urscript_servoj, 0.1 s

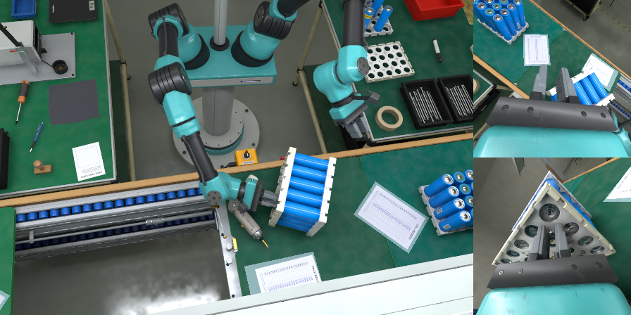R joints -10 62 67 95 54 -93, 776 110 988, 35 94 1, 73 -26 -63, 14. L joints -5 15 91 103 -45 76, 653 353 1216, 68 48 -55, 58 -82 1, 20. Camera 1180 -141 2257, -41 10 -91, 10 99 7
servoj([-0.1745, 1.0788, 1.1678, 1.6499, 0.9485, -1.6260]) # right
rq_move(218) # right
servoj([-0.0787, 0.2595, 1.5967, 1.8043, -0.7889, 1.3236]) # left
rq_move(200) # left

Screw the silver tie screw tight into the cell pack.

servoj([-0.1755, 1.0776, 1.1676, 1.6451, 0.9435, -1.5085]) # right
rq_move(237) # right
